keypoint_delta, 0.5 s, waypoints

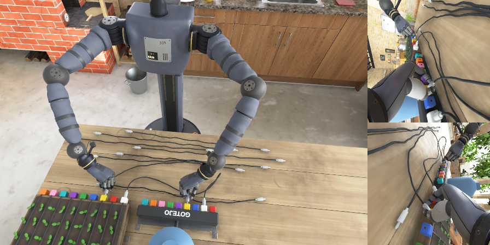R -336 945 356, -4 86 -52, 100 0 -8, 3, tips 14 34 124, 16 59 125, 7 44 68, -10 41 60, -21 40 54. L 23 943 321, -4 85 -53, 100 1 -7, 2, tips 15 -33 124, 16 -58 126, 7 -44 68, -10 -41 60, -21 -41 54. Base. Camera 990, 0 79 61, 100 -1 0

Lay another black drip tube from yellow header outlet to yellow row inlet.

R499499499505500499496500500t501511497i502488496m500500498r500501498l500501499 L499500499496500500505500499t502487496i501512496m500499498r500500499l500500499 B500500500
